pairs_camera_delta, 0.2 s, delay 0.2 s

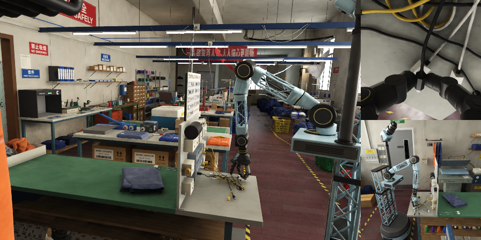R 442 393 1809, 9 96 28, -41 -22 89, 9, tips 0 -18 175, 30 100 174, 0 14 176, -30 98 175. Base. Camera 702, 3 -99 -15

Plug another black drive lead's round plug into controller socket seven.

position x=-1 y=-8 z=-1 rotation rx=+0.0 ry=+0.1 rz=+0.0 grip=-9 thumb thumb_x=+0 thumb_y=+20 thumb_z=-9 index index_x=+0 index_y=-1 index_z=+1 middle middle_x=+0 middle_y=-29 middle_z=-15 ring ring_x=+0 ring_y=-3 ring_z=+1 | base forward=+0 left=+0 turn_left=+0.0
